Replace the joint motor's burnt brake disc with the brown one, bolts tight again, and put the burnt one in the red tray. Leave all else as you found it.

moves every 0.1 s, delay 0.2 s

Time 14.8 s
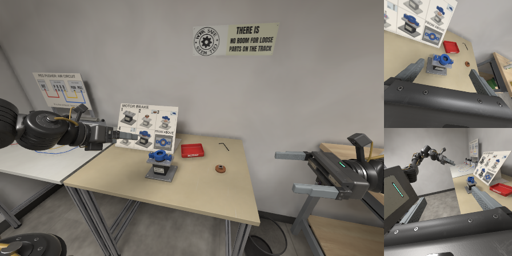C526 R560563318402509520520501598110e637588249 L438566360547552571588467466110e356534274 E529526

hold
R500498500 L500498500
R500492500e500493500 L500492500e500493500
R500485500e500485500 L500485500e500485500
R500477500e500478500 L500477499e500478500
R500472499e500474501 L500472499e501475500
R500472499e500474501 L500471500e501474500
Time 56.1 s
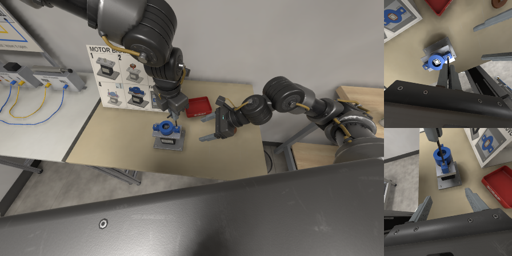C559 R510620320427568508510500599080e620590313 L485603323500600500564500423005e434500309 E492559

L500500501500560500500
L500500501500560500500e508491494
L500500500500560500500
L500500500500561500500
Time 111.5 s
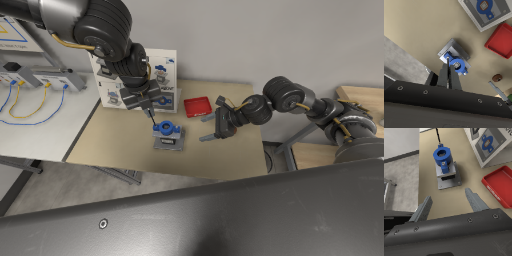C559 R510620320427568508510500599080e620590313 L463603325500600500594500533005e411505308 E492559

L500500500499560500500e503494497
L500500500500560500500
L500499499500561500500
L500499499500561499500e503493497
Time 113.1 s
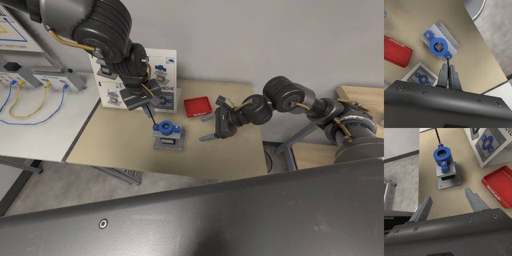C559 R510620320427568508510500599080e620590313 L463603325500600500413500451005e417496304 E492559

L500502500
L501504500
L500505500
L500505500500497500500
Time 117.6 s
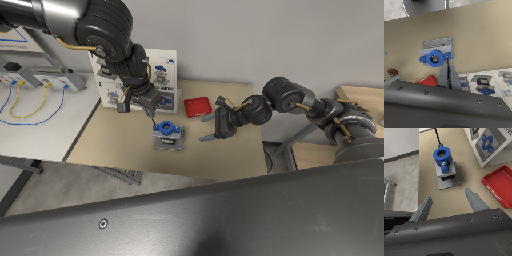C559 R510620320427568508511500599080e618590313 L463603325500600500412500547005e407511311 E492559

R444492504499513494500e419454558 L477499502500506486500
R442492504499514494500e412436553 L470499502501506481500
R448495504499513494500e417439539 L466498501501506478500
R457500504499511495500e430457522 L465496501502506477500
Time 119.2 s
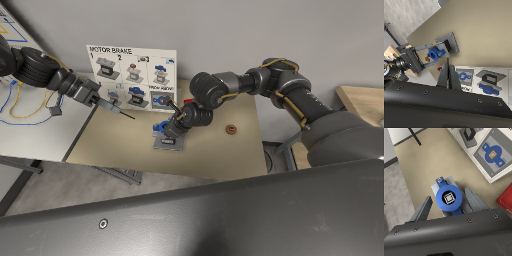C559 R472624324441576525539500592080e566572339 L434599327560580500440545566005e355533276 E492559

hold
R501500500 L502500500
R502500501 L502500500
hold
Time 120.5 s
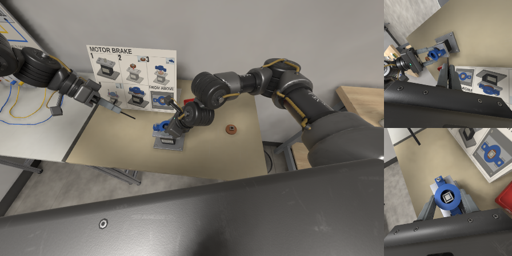C559 R473624325441576525539500592056e567572339 L435599327560580500440545566005e356533276 E492559

R500500500500501500490
hold
hold
R500500500500500500500
hold
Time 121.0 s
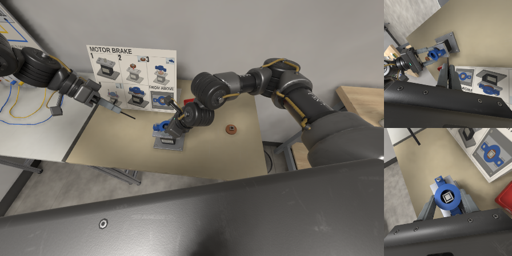C559 R473624325441576526539500592056e567572339 L435599327560580500440545566005e356533276 E492559

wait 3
R500498500
R501495500
R501488500
R500481500
R501475500
R505471500e501462507
R520475501e518460506
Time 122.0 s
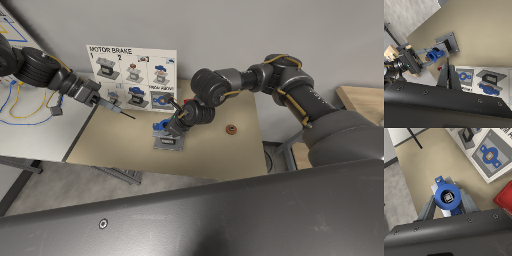C559 R473620325441577525540500592056e566568340 L435599327560580500440545566005e356533276 E492559

R537483502e538473501
R550492502e554491496
R554496504e562501490
R550506504e561511486
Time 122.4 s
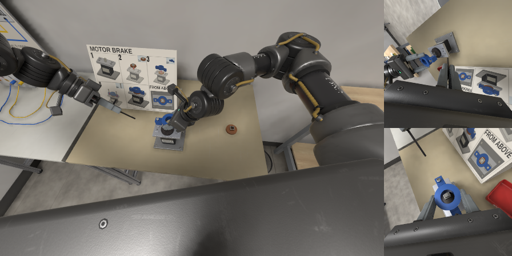C559 R480612325441577526540500592056e572555342 L435599327560580500440545566005e357533276 E492559

R543515504e557522481
R533527504e550534478
R526536506
R521545506 L500500500
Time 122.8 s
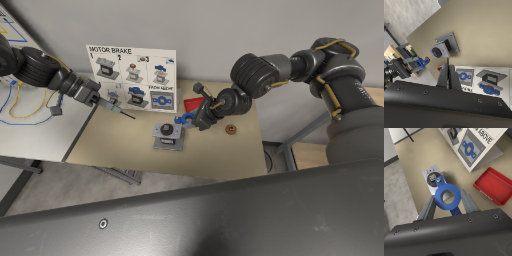C559 R499613327441576525539500592056e594559337 L435599327560580500440545566005e356533276 E492559

R518549506
R515549505
R512545504
R507535502
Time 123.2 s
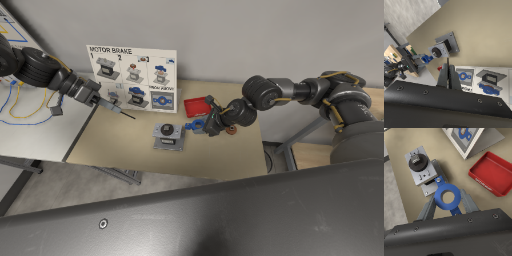C559 R508630329441577525539500592056e610577326 L435599327560580500440545566005e356533276 E492559

R503524501
R500513500
R500507500
hold
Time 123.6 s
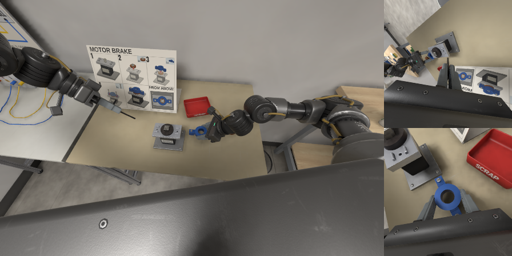C559 R511645330441577525539500592056e615589316 L435599327560580500440545566005e356533276 E492559

hold
R500499499
hold
hold
R500500499500499500524
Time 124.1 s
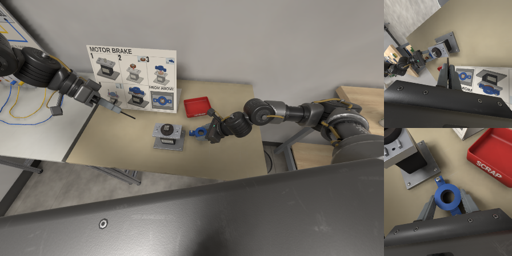C559 R511647330441577526540500592056e616591315 L435599327560580500440545566005e356533276 E492559

hold
hold
hold
hold
hold
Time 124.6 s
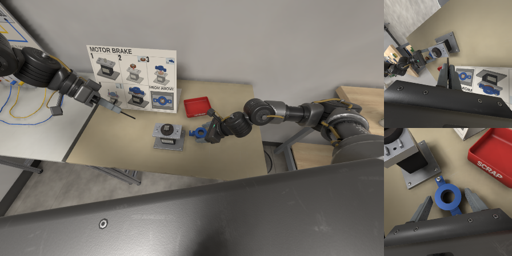C559 R511647330441577525539500592080e616591315 L435599328560580500440545566005e356533276 E492559

R502495499
R505487498
R504476496500500500462
R499469495500498500500
R486467494500495500500
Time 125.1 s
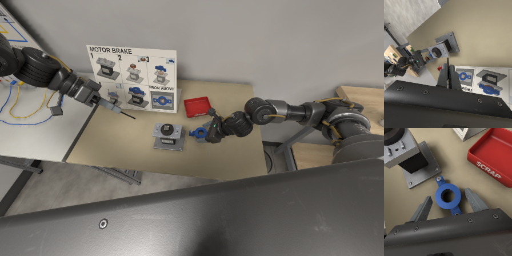C559 R512645330441577525539500592080e617589315 L435599327560580500440545566005e356533276 E492559

R469469493500492500500
R456471493500490500500
R450471493500489500500
R450471493499489500500
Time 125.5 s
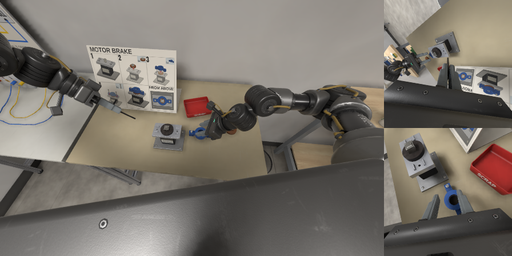C559 R507633328439576522534500594042e611581323 L435599328560580500440545566005e356533277 E492559

R450470493499489500500
R455473493500490499500
R462478494500491500500
R474485496500494500500
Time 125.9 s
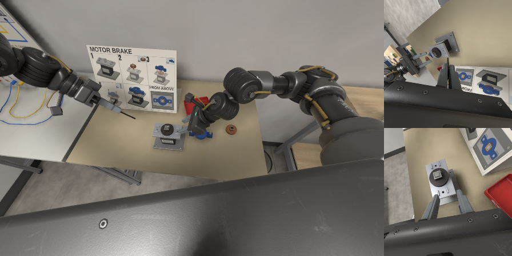C559 R488622325437576512520500598042e591574335 L435599328560580500440545566005e356533276 E492559

R488492498500497500500
hold
hold
hold
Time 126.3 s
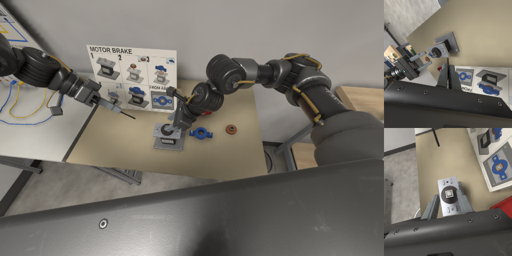C559 R477616323436577507511500599042e579568339 L435599328560580500440545566005e356533276 E492559

hold
hold
R496507501500500500494
R494514502
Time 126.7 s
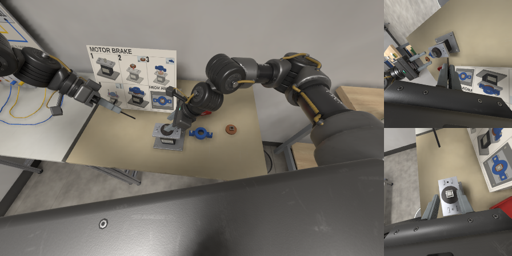C559 R477615323436577507511500599042e578568339 L435599328560580500440545566005e356533276 E492559

R492518502
R493517502
R494514501
R496511500
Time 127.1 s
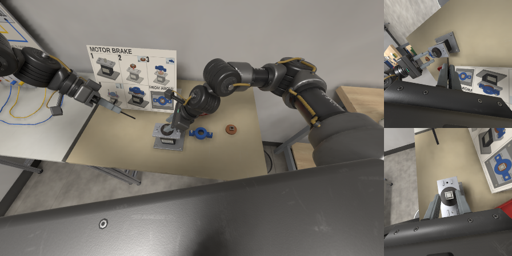C559 R475620324436577507511500599036e577572338 L435599328560580500440545566005e356533276 E492559

R498506500
hold
hold
R500500500500500500464
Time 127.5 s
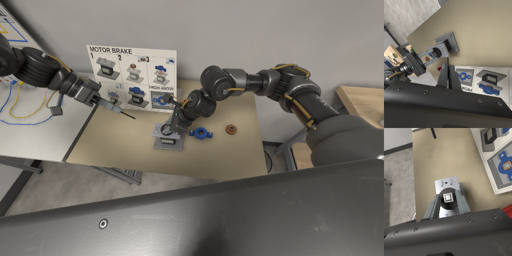C559 R473624324436577507511500599036e576576337 L435599328560580500440545566005e356533276 E492559

hold
hold
hold
hold
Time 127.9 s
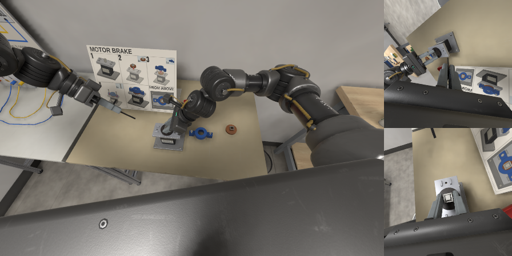C559 R473624324436577507511500599021e576576337 L435599328560580500440545566005e356533276 E492559

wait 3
R500494500
R500489500e499488504
R500483500e500483506
R502482502500501500500
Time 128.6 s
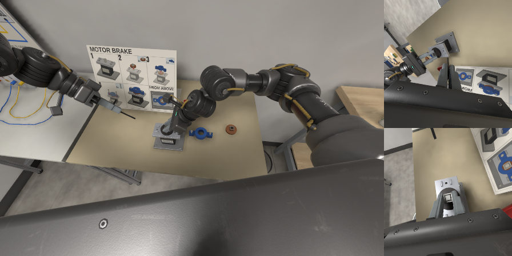C559 R473623324436577507511500599021e576576337 L435599327560580500440545566005e356533276 E492559

R508487512500507500500
R515495524500513500500
R521502532500518500500
R524505536500520500500
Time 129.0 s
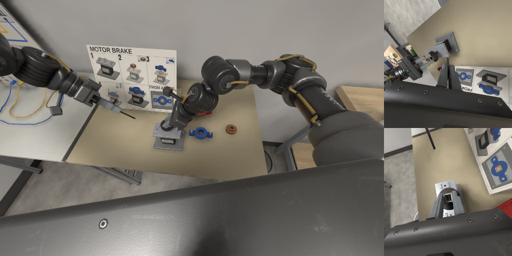C559 R475617327437577510516500599021e576569339 L435599328560580500440545566005e356533276 E492559

R524507536501521500500
R524508536501521500500
R523510535500520500500
R523511535500520500500
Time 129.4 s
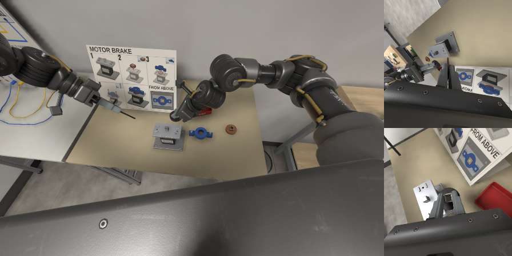C559 R483619341441576527541500591021e583569338 L435599328560580500440545566005e356533276 E492559

R523513534500520500500
R524514534500521500500
R523516533500521500500
R523517532501521500500
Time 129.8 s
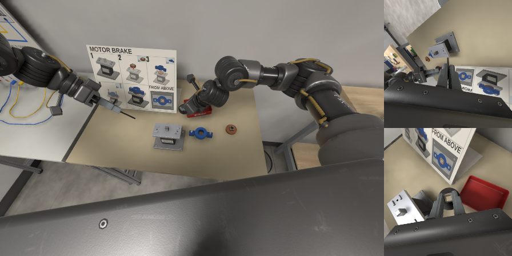C559 R492624354450577541564500577021e587571336 L435599327560580500440545566005e356533276 E492559

R523518532501521499500
R523518531500520499500
R520516527500517500500
R516512521500514500500
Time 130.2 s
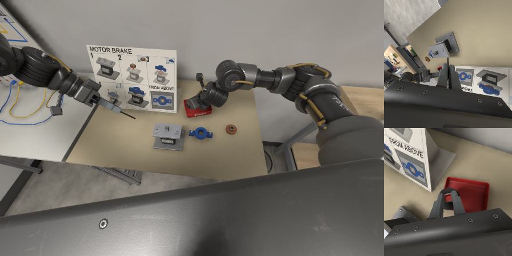C559 R501631367464576553583500556021e589574335 L435599328560580500440545566005e356533276 E492559

R509506512
R503502504500503500500
hold
hold
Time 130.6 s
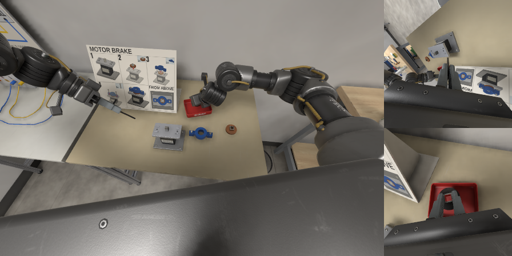C559 R506635374473577558591500542021e588576335 L435599327560580500440545566005e356533276 E492559

R504507501
R507516503
R507523503
R503523501e505511494
R501520500
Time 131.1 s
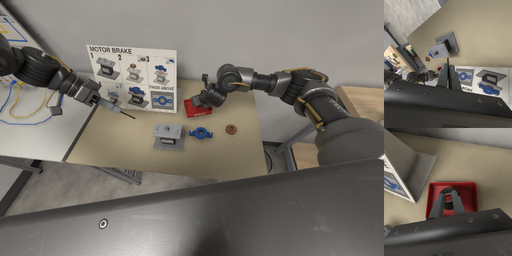C559 R508638375473577558591500542021e590578334 L435599328560580500440545566005e356533276 E492559

R499514499
R500507499
hold
hold
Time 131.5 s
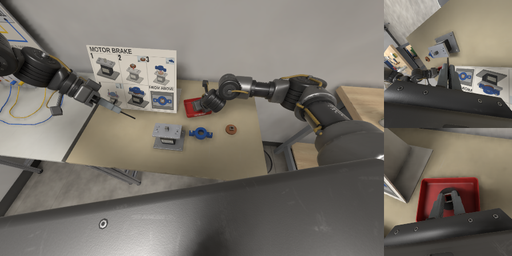C559 R508646375473577558591500542021e591582332 L435599328560580500440545566005e356533276 E492559

R500501500
hold
R500501500500500500515
hold
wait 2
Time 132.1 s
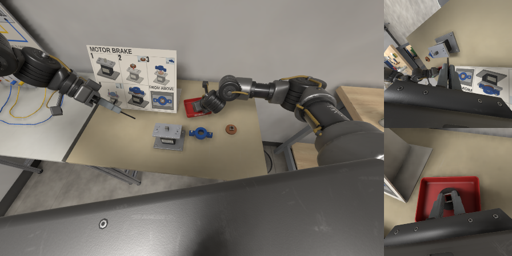C559 R508646375473577558591500542021e591582332 L435599328560580500440545566005e356533276 E492559

hold
hold
R500495500
R501485499
R503476497500499500506
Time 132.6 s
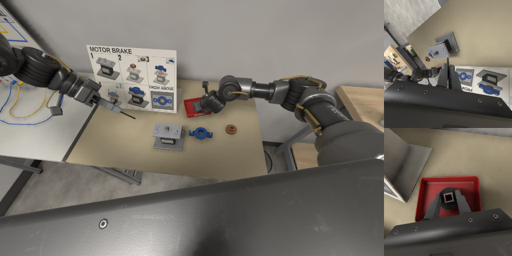C559 R508646375473577558591500542035e591582332 L435599328560580500440545566005e356533276 E492559

R506471493500497500500
R512475488500492500500
R520486484500487500500
R526495480500482500500
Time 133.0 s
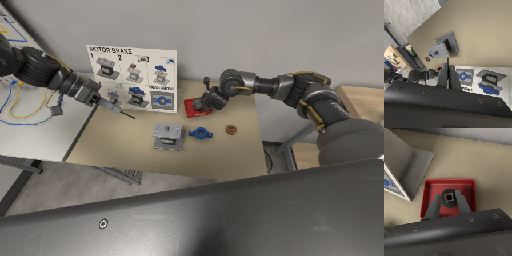C559 R509639374472577558590500544038e593578333 L435599327560580500440545566005e356533276 E492559

R528500478500480500500
R528500477500479500500
R528500477500480500500
R528500477500480501500
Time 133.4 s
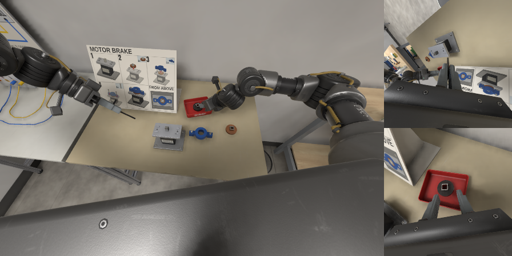C559 R518635367461577551579500561042e609576327 L435599328560580500440545566005e356533276 E492559

R529501476500479501500
R530502476500479500500
R530501476500479500500
R529501476500480500500
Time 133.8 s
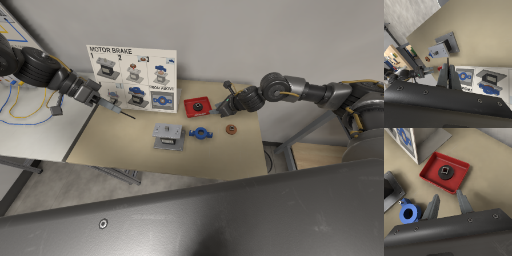C559 R529635358448576538560500580042e626574316 L435599328560580500440545566005e356533276 E492559

R529501476499480500500
R529500476499480500500
R530500477499479501500
R528501478500481501500
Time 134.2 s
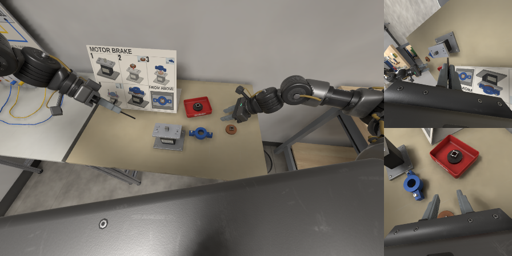C559 R541636348440577523535499594042e637570305 L435599328560580500440545566005e356533276 E492559

R524501481500484500500
R516501487500489500500
R508500494
hold
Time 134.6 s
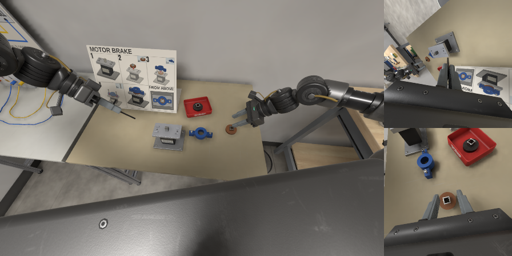C559 R551636340436576507511500599042e643566298 L435599328560580500440545566005e356533276 E492559

hold
hold
R498508499500500500494
R495517498
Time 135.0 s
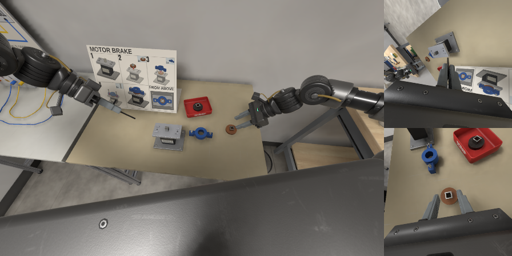C559 R553636338435576504506500600042e644565297 L435599327560580500440545566005e356533276 E492559

R494523497
R494522498
R495518499
R496513499500499499500e495504506
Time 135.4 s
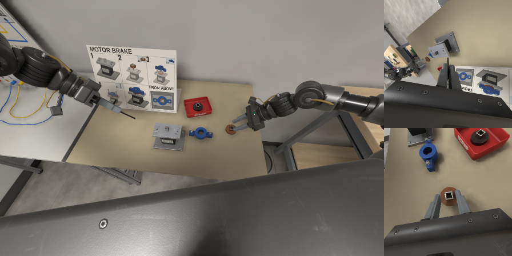C559 R552642338435576504506500600036e643568298 L435599328560580500440545566005e356533276 E492559

R497507500
R499502500500500500500
hold
R501500499500500500464
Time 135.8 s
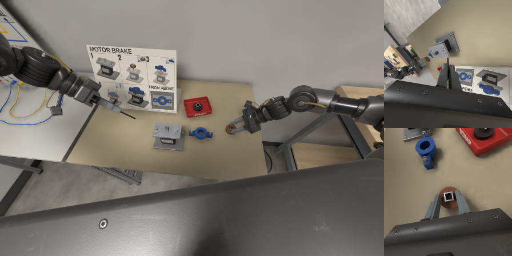C559 R550647338436577503505500600036e641570300 L435599328560580500440545566005e356533276 E492559

R500500500
hold
hold
hold
hold
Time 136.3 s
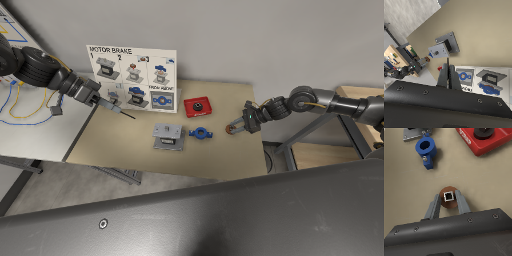C559 R550647338436577503505500600036e641570300 L435599328560580500440545566005e356533276 E492559

hold
hold
hold
hold
R500492500
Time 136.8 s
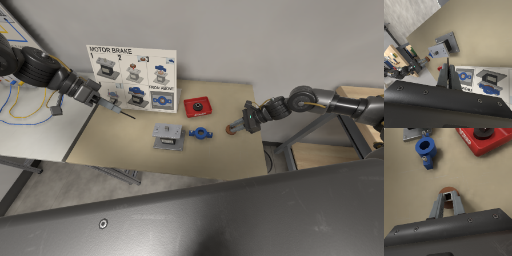C559 R550647338436577503505500600021e641570300 L435599328560580500440545566005e356533276 E492559

R498484499
R487476498
R474474495500501500500
R459472493
R450473492
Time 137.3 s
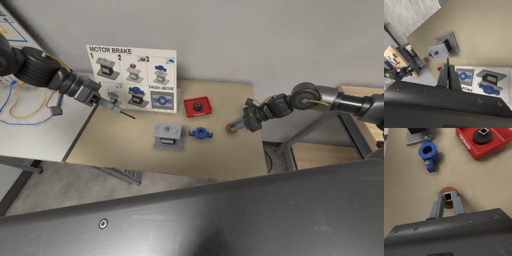C559 R549642337436577504506500600021e641569300 L435599328560580500440545566005e356533276 E492559

R446474492
R445474491500501500500e466499537
R445476490e459497539
R444477490500501501500e455497538
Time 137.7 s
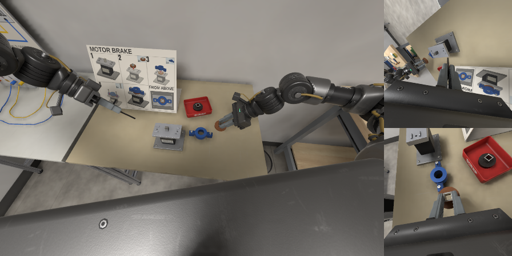C559 R531632334436577504506500600021e633569310 L435599328560580500440545566005e356533276 E492559

R444480490500501501500e449496537
R443481490
R443484490500501500500
R441485490500501500500
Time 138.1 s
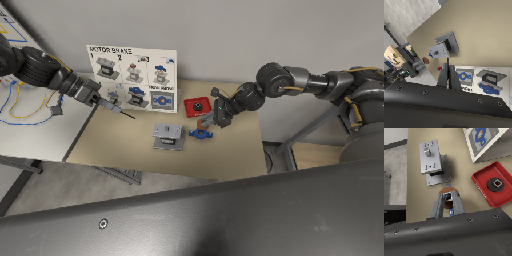C559 R510623331436576505508500600021e616568325 L435599328560580500440545566005e356533276 E492559

R441486490
R443487490500501500500
R455492492
R470498494
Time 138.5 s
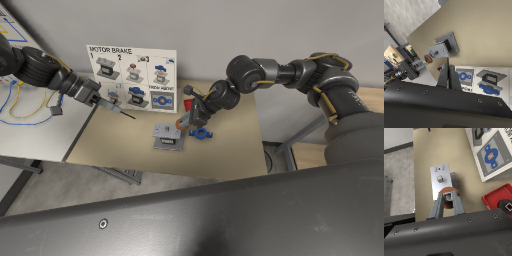C559 R487617327436576506509500600020e592566336 L435599327560580500440545566005e356533276 E492559

R486504497
R496506499
hold
hold
